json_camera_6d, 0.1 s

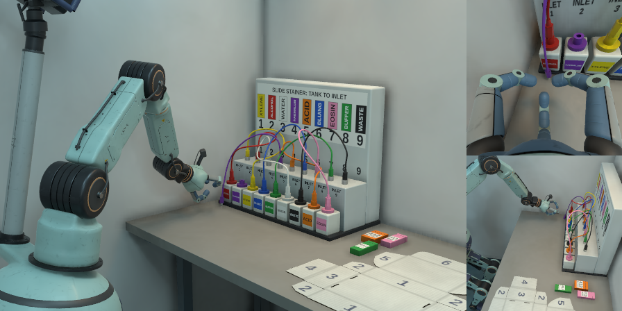R -78 108 2021, 50 31 81, 47 69 -55, 27, tips 0 -22 133, 19 11 133, -19 11 133. Base. Camera 610, 0 -98 -21
{"arm": {"position": [-0.078, 0.108, 2.021], "rotation": [0.728, -0.657, -0.194, 0.473, 0.687, -0.552], "gripper": 0.027, "thumb": [0.000, -0.022, 0.133], "index": [0.019, 0.011, 0.133], "middle": [-0.019, 0.011, 0.133]}, "base": [0.000, 0.000, 0.000]}

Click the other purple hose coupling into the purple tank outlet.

{"arm": {"position": [-0.070, 0.122, 2.045], "rotation": [0.793, -0.531, -0.300, 0.321, 0.782, -0.534], "gripper": 0.028, "thumb": [0.000, -0.022, 0.133], "index": [0.019, 0.011, 0.133], "middle": [-0.019, 0.011, 0.133]}, "base": [0.000, 0.000, 0.000]}
